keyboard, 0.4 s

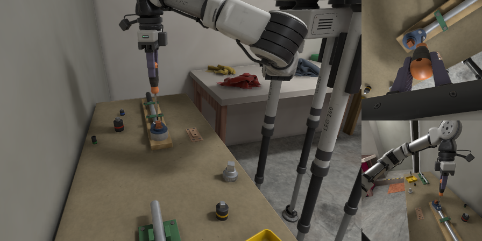R -90 167 693, -2 100 0, 13 0 99, 29. Camera 392, -2 44 90, 100 4 0

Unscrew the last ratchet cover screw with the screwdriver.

> a4 f1 s1 e48 x9
